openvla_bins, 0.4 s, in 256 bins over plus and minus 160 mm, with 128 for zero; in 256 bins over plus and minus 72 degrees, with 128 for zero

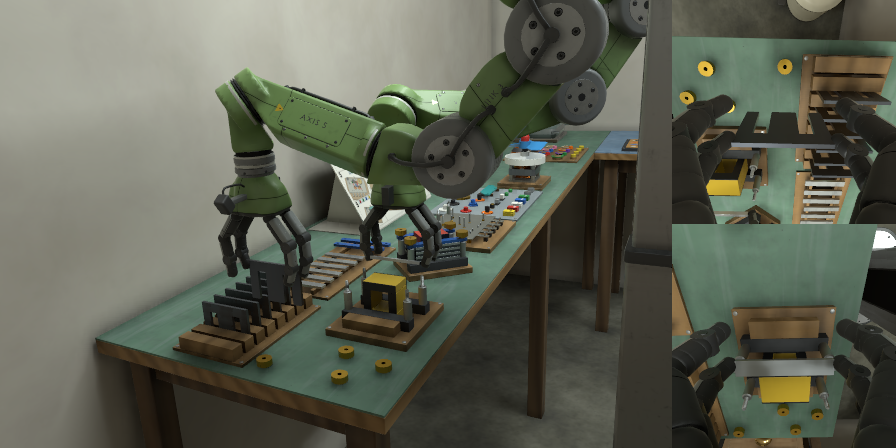R 117 53 1068, 7 96 28, 86 8 -50, 91, tips 18 -54 146, 18 53 147, -18 54 147, -18 -54 147. L -106 69 906, 7 96 28, -86 -8 50, 89, tips 18 53 147, 18 -53 147, -18 -54 146, -18 54 146. Base. Camera 464, -7 -96 -28

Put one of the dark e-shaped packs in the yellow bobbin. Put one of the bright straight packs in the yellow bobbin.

129 139 131 128 128 128 185 128 128 128 128 128 128 128 127 128 128 128 128 128 128 128 128 128 128 181 128 128 128 128 128 128 128 129 128 128 128 128 128 128 128
